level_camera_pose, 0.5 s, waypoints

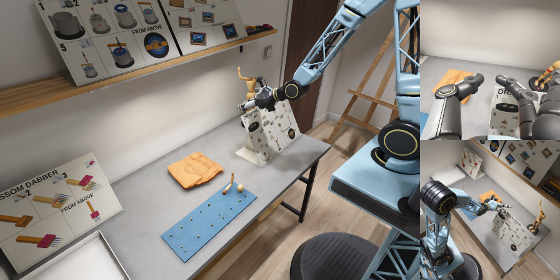R 134 533 1063, -68 48 55, 64 2 77, 24, tips 0 -25 176, 30 124 157, 0 22 178, -30 125 157. Base. Camera 880, -3 57 82, 100 6 0
R533633516432548555564502577024t500500500i500500500m500500500r500500500 B500500500

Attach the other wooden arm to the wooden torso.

R524653480453547575588518544024r500501500
